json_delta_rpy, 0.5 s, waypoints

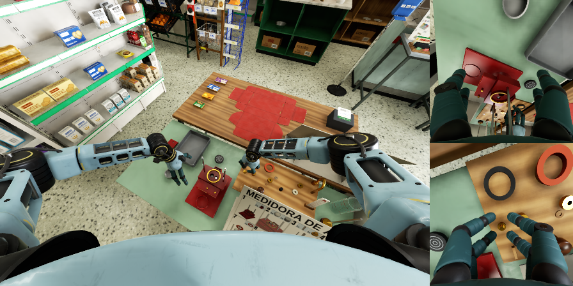R 450 -197 55, 7 -7 -100, -71 -70 0, 18, tips 19 -17 131, 19 17 131, -19 17 131, -19 -16 131. L 397 137 160, -2 -25 -97, 100 -6 0, 112, tips 19 66 131, 19 -66 131, -19 -66 131, -19 66 131. Base. Camera 125 -2 801, 55 -1 -84, -2 -100 0

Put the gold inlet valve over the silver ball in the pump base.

{"right": {"position": {"x": 0.4, "y": -2.3, "z": -1.5}, "rotation": {"roll": -0.3, "pitch": -0.1, "yaw": 0.5}, "thumb": {"thumb_x": 0.0, "thumb_y": -0.1, "thumb_z": 0.0}, "index": {"index_x": 0.0, "index_y": 0.1, "index_z": -0.1}, "middle": {"middle_x": 0.0, "middle_y": -0.9, "middle_z": 0.1}, "ring": {"ring_x": 0.0, "ring_y": -0.3, "ring_z": 0.1}}, "left": {"position": {"x": 0.7, "y": 0.6, "z": -0.3}, "rotation": {"roll": -0.1, "pitch": 0.1, "yaw": -0.1}}, "base": {"forward": 0.1, "left": -0.4, "turn_left": 0.0}}
